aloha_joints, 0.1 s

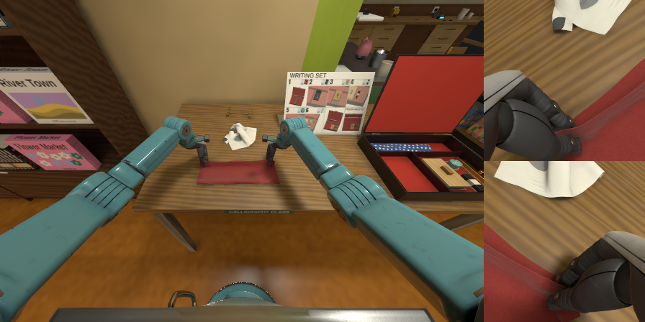R joints 58 5 -32 50 29 -75 25, 615 -121 820, -33 17 -93, 94 0 -34, 0, tips 16 43 126, 22 54 126, 4 49 127. L joints 60 16 -45 54 43 -73 28, 611 163 822, -34 -17 -93, -94 0 34, 0, tips 14 -39 125, 21 -51 126, 3 -50 126. Torso joints 310. Base. Head 0 49. Camera 145 0 1363, 66 0 -75, 0 -100 0
[1.050, 0.274, -0.778, 0.951, 0.753, -1.272, 0.483, 0.00, 0.014, -0.039, 0.125, 0.021, -0.051, 0.126, 0.003, -0.050, 0.126, 1.010, 0.091, -0.553, 0.874, 0.501, -1.314, 0.432, 0.00, 0.016, 0.043, 0.126, 0.022, 0.054, 0.126, 0.004, 0.049, 0.127, 0.310, 0.000, 0.000, 0.000, 0.001, 0.849]

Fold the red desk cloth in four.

[1.049, 0.274, -0.778, 0.951, 0.753, -1.272, 0.482, 0.00, 0.016, -0.048, 0.122, 0.021, -0.045, 0.124, 0.004, -0.049, 0.125, 1.010, 0.092, -0.553, 0.875, 0.501, -1.314, 0.433, 0.00, 0.016, 0.052, 0.123, 0.021, 0.048, 0.124, 0.004, 0.048, 0.125, 0.310, 0.000, 0.000, 0.000, 0.001, 0.849]
